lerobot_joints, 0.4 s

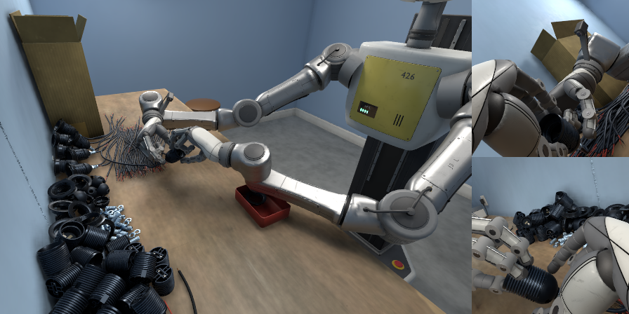R joints 56 19 45 35 -131 100 147, 752 -236 70, -32 76 -56, 86 48 16, 29, tips 13 19 134, 16 82 135, 7 46 75, -11 45 66. L joints 55 15 -58 76 -15 -7 63, 728 -208 94, 50 -62 -61, -28 55 -79, 30, tips 15 -27 134, 26 -73 135, 6 -74 135, -11 -47 60. Torso joints 547. Camera 934 392 455, -47 -72 -51, -85 53 4
{"right_j1.pos": 56.0, "right_j2.pos": 19.4, "right_j3.pos": 45.4, "right_j4.pos": 35.3, "right_j5.pos": -130.8, "right_j6.pos": 100.3, "right_j7.pos": 147.4, "right_grip.pos": 28, "right_thumb_x.pos": 13.4, "right_thumb_y.pos": 18.7, "right_thumb_z.pos": 133.6, "right_index_x.pos": 16.4, "right_index_y.pos": 82.4, "right_index_z.pos": 135.5, "right_middle_x.pos": 7.1, "right_middle_y.pos": 46.3, "right_middle_z.pos": 74.8, "right_ring_x.pos": -10.9, "right_ring_y.pos": 44.8, "right_ring_z.pos": 65.9, "left_j1.pos": 55.0, "left_j2.pos": 14.6, "left_j3.pos": -58.4, "left_j4.pos": 75.5, "left_j5.pos": -15.3, "left_j6.pos": -7.2, "left_j7.pos": 63.3, "left_grip.pos": 29, "left_thumb_x.pos": 14.6, "left_thumb_y.pos": -26.5, "left_thumb_z.pos": 133.9, "left_index_x.pos": 26.2, "left_index_y.pos": -72.8, "left_index_z.pos": 135.1, "left_middle_x.pos": 6.1, "left_middle_y.pos": -73.6, "left_middle_z.pos": 134.9, "left_ring_x.pos": -10.7, "left_ring_y.pos": -47.0, "left_ring_z.pos": 60.2, "t1.pos": 546.5}

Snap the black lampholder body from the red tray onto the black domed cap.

{"right_j1.pos": 55.3, "right_j2.pos": 18.0, "right_j3.pos": 44.8, "right_j4.pos": 39.6, "right_j5.pos": -130.1, "right_j6.pos": 101.6, "right_j7.pos": 150.1, "right_grip.pos": 28, "right_thumb_x.pos": 13.0, "right_thumb_y.pos": 19.1, "right_thumb_z.pos": 134.4, "right_index_x.pos": 15.9, "right_index_y.pos": 81.9, "right_index_z.pos": 135.5, "right_middle_x.pos": 7.1, "right_middle_y.pos": 47.0, "right_middle_z.pos": 79.1, "right_ring_x.pos": -10.9, "right_ring_y.pos": 43.8, "right_ring_z.pos": 70.9, "left_j1.pos": 54.9, "left_j2.pos": 14.6, "left_j3.pos": -58.4, "left_j4.pos": 75.4, "left_j5.pos": -15.3, "left_j6.pos": -7.1, "left_j7.pos": 63.3, "left_grip.pos": 15, "left_thumb_x.pos": 15.6, "left_thumb_y.pos": -56.4, "left_thumb_z.pos": 124.0, "left_index_x.pos": 24.1, "left_index_y.pos": -58.6, "left_index_z.pos": 131.0, "left_middle_x.pos": 5.9, "left_middle_y.pos": -59.4, "left_middle_z.pos": 129.7, "left_ring_x.pos": -10.7, "left_ring_y.pos": -46.4, "left_ring_z.pos": 60.3, "t1.pos": 546.3}
